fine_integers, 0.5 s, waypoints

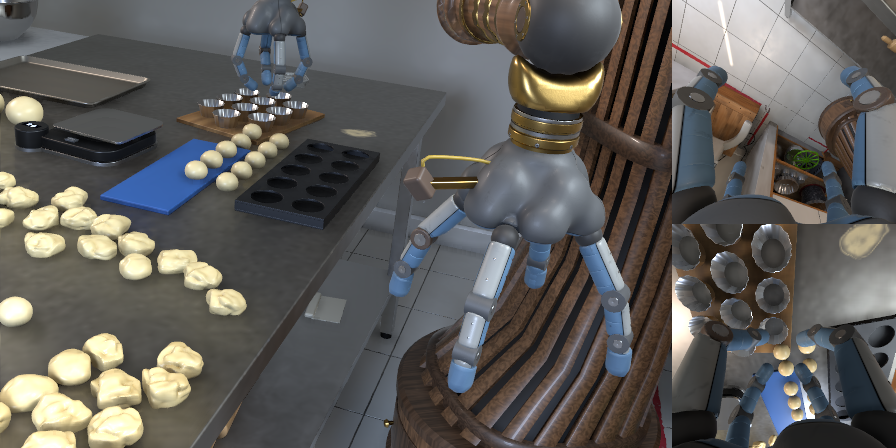R 575 -320 118, 0 0 -100, -2 100 0, 60, tips 0 -42 177, 37 0 177, 0 37 177, -37 0 177. L 534 677 165, 0 0 -100, 71 -71 0, 195, tips 0 110 179, 110 0 179, 0 -110 179, -110 0 179. Base. Camera 887 1231 543, -27 -86 -42, -96 26 9
57498,-32028,11823,283,-31400,-42,5973,0,-4224,17736,3709,1,17689,4,3709,17689,-3709,3,17689,53414,67741,16482,29012,12029,-48,19540,0,10970,17885,10979,1,17881,0,-10981,17880,-10984,0,17878,0,0,0

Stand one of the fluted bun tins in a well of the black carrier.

57498,-32026,11922,282,-31399,-56,6786,0,-4355,17935,4381,2,17911,4,4381,17911,-4381,3,17911,53277,67754,16530,29047,12036,-50,19540,0,10970,17885,10979,1,17881,0,-10981,17880,-10984,0,17878,7,1,5
